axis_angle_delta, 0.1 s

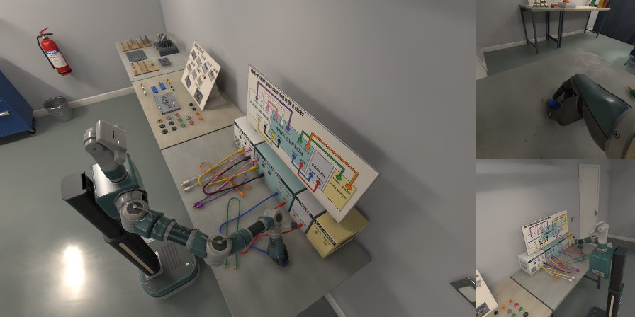R 578 -530 866, 30 -45 -84, -79 -61 4, 13, tips 15 27 124, 15 67 125, 6 43 74, -10 40 66, -21 39 60. Base. Camera 222 -699 1979, 32 57 -76, 88 -48 1

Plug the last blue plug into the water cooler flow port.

position: 0.0 0.0 -0.6; rotation: -0.34 -0.44 0.83 0.1; gripper: 1.4; thumb: 0.0 -0.1 0.0; index: 0.0 0.1 0.0; middle: 0.0 0.0 0.0; ring: 0.0 0.0 0.0; little: 0.0 0.0 0.0
base: 0.0 0.0 0.0
